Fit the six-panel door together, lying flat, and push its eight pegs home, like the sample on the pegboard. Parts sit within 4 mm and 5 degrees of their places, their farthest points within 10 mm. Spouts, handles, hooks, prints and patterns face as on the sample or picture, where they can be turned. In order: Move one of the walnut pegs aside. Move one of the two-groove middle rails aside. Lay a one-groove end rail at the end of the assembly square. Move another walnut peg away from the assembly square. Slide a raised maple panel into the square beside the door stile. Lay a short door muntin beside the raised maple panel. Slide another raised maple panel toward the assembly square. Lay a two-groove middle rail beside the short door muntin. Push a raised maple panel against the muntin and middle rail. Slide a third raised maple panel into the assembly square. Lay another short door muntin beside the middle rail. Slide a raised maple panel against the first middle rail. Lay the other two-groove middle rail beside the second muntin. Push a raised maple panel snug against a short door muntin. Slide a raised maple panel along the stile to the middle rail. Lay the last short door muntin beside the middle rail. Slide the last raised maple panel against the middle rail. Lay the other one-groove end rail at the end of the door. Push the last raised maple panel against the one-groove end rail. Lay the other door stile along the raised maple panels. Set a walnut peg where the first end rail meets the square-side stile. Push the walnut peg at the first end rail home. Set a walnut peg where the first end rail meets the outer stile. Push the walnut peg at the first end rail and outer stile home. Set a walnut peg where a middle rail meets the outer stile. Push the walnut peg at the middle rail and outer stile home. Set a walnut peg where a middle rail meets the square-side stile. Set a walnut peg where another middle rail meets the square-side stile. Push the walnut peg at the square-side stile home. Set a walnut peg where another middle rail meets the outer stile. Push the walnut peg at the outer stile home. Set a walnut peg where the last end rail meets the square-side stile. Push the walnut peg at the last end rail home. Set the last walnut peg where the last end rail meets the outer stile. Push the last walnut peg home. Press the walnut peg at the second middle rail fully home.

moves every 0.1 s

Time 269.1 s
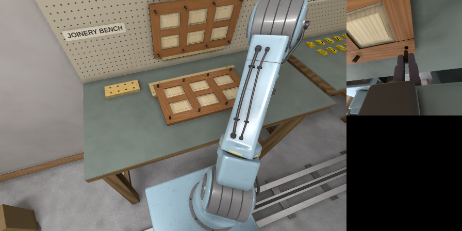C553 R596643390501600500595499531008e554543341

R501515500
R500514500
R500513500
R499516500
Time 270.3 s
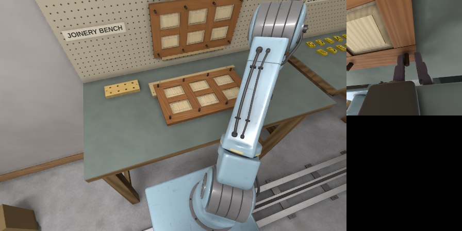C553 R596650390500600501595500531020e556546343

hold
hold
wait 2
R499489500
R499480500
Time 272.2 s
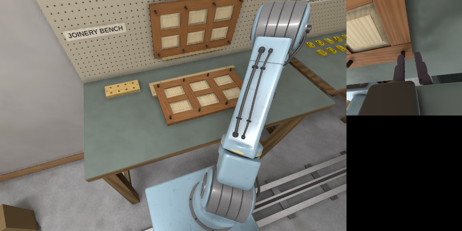C553 R598648391500600502595499531020e557545343

R499512499
R499503499
R496495498
R491489496e488492496
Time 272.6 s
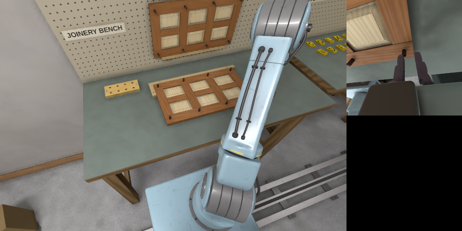C553 R597646389500600501595500531020e556544341

R478490493e482488493
R465496489
R455499485
R450500484
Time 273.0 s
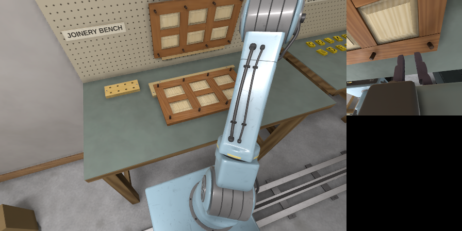C553 R580644384500600501595500531020e547538337

R451500484
R458501486
R471504491
R485508495
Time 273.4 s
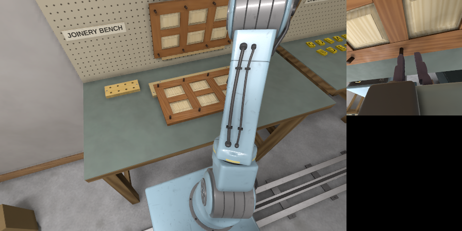C553 R564645379500600501595500531020e537533332

R495509498
R498508499
R500508500
R500509501
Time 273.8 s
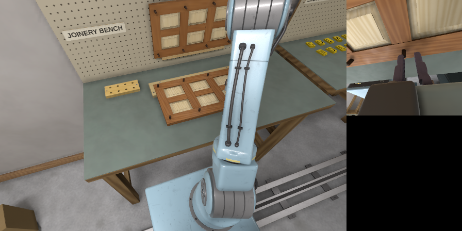C553 R564647379500600501595500531020e537534334

R500510503
R500511505
R500512506
R501513506
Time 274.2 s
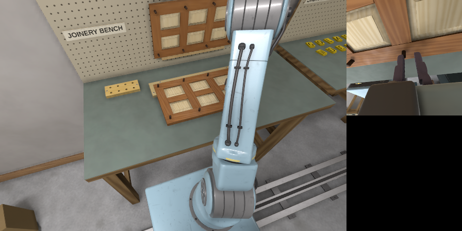C553 R564647381499600501595500531020e537534335

R501515506
R500517505
R500519502
R500520500
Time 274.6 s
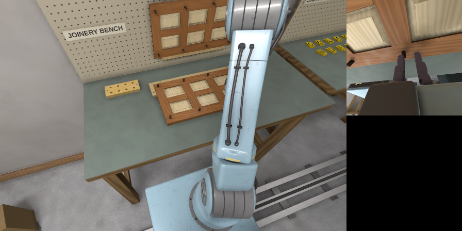C553 R564648381499600501595500531020e538535335

hold
hold
R500511500
R499503500
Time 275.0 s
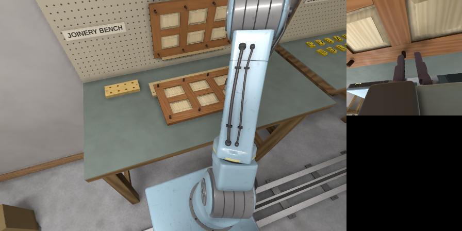C553 R564647380499600501595500531020e537534334

R499492497
R498479492
R498467487
R497462485
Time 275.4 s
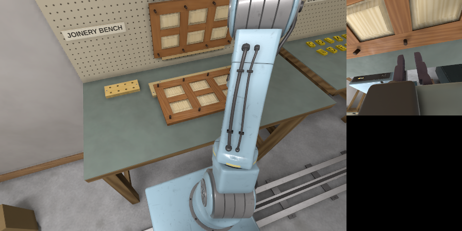C553 R563637376500600501595500531020e536529327

R498469487
R499479491
R499490496
hold
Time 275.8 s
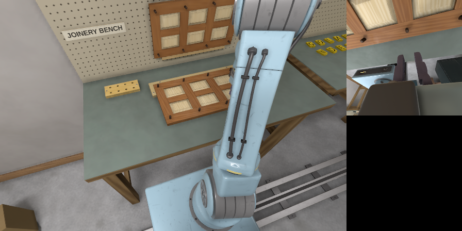C553 R562629373500600501595500531020e535524318

hold
hold
hold
hold
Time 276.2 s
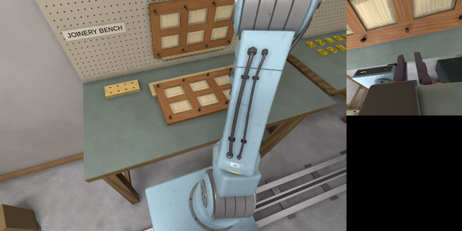C553 R562629373500600501595500531020e535524318

hold
hold
hold
hold
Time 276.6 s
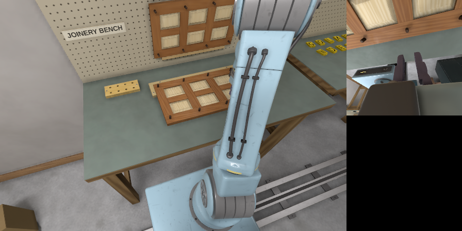C553 R562629373500600501595500531020e535524318

done
